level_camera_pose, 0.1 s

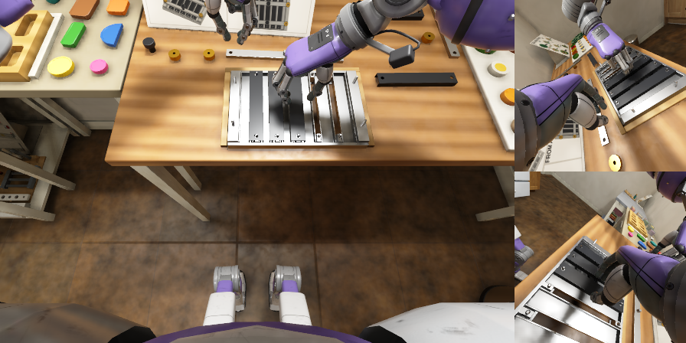R 86 386 316, 0 100 2, -100 0 0, 32, tips 15 23 125, 24 70 125, 6 71 125, -10 41 60. L -47 339 428, 0 100 0, -100 0 3, 12, tips 15 -34 124, 24 -60 125, 6 -60 125, -10 -40 66. Base. Head 0 69. Camera 436, 0 93 36, 100 0 0
R521596329500600502400500500032t500500500i500500500m500500500r500500500 L488585357500600500400500503012t500500500i500500500m500500500r500500500 B500500500 E500500

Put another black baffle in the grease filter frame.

R524591330500600502400500507032r500499505 Lt500500499m500501499r500501500
